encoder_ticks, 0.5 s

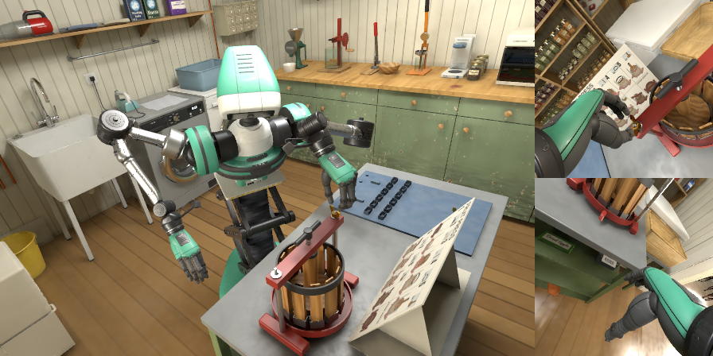R joints 32 127 -52 141 -129 12 -129, 367 -345 33, 0 -1 -100, 97 26 0, 96, tips 15 -12 123, 21 105 125, 4 106 125, -12 107 122, -28 104 102. L joints 110 22 -67 87 57 -105 68, 601 49 287, -1 0 -100, -97 -23 1, 26, tips 15 -26 125, 23 -67 126, 6 -67 125, -10 -40 66, -22 -39 60. Torso joints 155. Base. Camera 1212 -365 808, -81 30 -50, 40 91 -10
2411,3492,1456,3658,582,2183,578,96,15,-12,123,21,105,125,4,106,125,-12,107,122,-28,104,102,3296,2293,1286,3039,2697,853,2817,26,15,-26,125,23,-67,126,6,-67,125,-10,-40,66,-22,-39,60,155,0,0,2048

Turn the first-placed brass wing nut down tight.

2412,3483,1453,3656,578,2189,578,96,15,-12,123,21,105,125,4,106,125,-13,107,122,-28,104,102,3451,2196,1054,2903,2846,771,3194,26,15,-27,125,24,-67,125,6,-68,125,-10,-40,66,-21,-39,60,157,0,0,2048
